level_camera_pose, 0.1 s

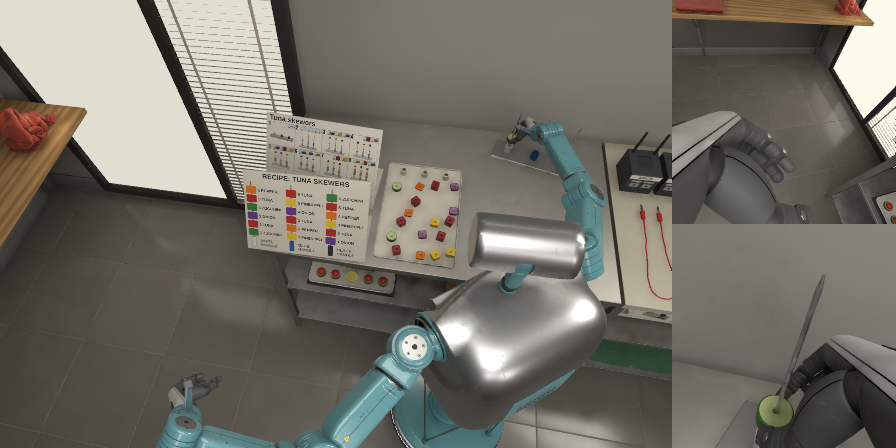R 584 1343 1187, -41 89 19, 43 0 90, 18, tips 15 24 124, 16 69 125, 7 45 63. L -367 1093 257, 41 67 62, 90 -42 -14, 36, tips 15 -21 125, 21 -72 126, 4 -72 125. Base. Camera 1433, -5 85 52, 100 6 0
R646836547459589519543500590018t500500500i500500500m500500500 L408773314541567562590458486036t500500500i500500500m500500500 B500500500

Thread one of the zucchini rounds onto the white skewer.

R646836547459589519543500590003t501503499i501497499 Lm501500500
